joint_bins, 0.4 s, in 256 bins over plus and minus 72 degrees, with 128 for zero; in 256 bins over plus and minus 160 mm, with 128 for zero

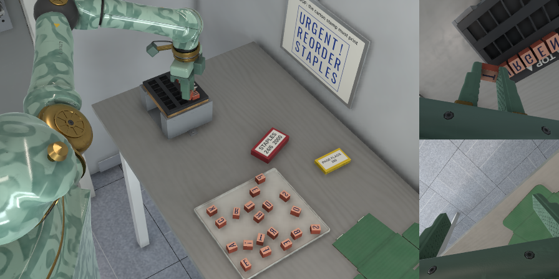R joints 122 48 -101 107 -110 112 -159, 467 -228 263, 0 0 -100, 0 100 0, 110. L joints 61 110 -69 98 126 -86 -3, 292 620 137, 1 -2 -100, 29 96 -1, 21. Torso joints 291. Base. Camera 365 -373 1066, -1 66 -75, 100 2 0

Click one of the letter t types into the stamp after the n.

128 128 128 128 128 128 128 255 139 123 117 94 134 122 46 0 128 128 128 128
